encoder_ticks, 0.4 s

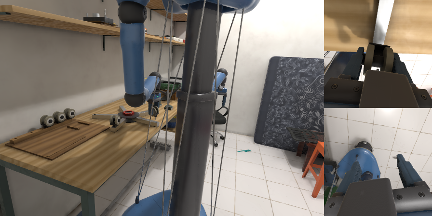R joints 69 -2 115 0 -113 -34, 199 -523 127, 0 0 -100, -57 -82 0, 76. L joints -48 0 107 0 -108 75, 313 -44 97, -1 1 -100, 45 -89 -1, 57. Torso joints 720. Base. Camera -716 576 483, 80 -53 -29, -54 -84 5
2831,2023,3359,2048,760,1657,76,1500,2047,3270,2048,822,2902,57,720,0,0,2048

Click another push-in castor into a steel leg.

2831,2023,3359,2048,761,1657,76,1498,2045,3268,2049,826,2905,48,720,0,0,2048
